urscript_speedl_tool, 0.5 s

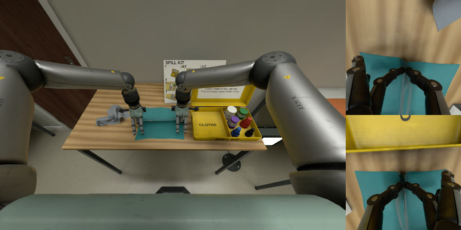R 50 608 429, -1 100 0, 2 0 -100, 0, tips 0 -10 145, 23 87 141, 0 8 147, -23 83 143. L -206 611 421, 0 100 -1, -1 1 100, 0, tips 0 14 145, 23 -89 140, 0 -4 146, -23 -83 143. Base. Head 0 52. Camera 649, 0 79 61, 100 0 0

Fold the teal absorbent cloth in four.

speedl(in_tool([-0.020, 0.133, -0.126, -0.03, 0.00, 0.00]), a=5) # right
rq_move(255) # right
set_thumb([0.000, 0.000, 0.000]) # right
set_index([0.000, -0.006, 0.001]) # right
set_middle([0.000, 0.000, 0.000]) # right
set_ring([0.000, 0.000, 0.000]) # right
speedl(in_tool([0.011, -0.131, -0.127, 0.04, 0.00, 0.00]), a=5) # left
rq_move(255) # left
set_thumb([0.000, 0.000, 0.000]) # left
set_index([0.000, 0.000, 0.000]) # left
set_middle([0.000, 0.000, 0.000]) # left
set_ring([0.000, 0.010, 0.005]) # left
set_base([0.000, 0.000, 0.000])
set_head([0.00, 0.00])
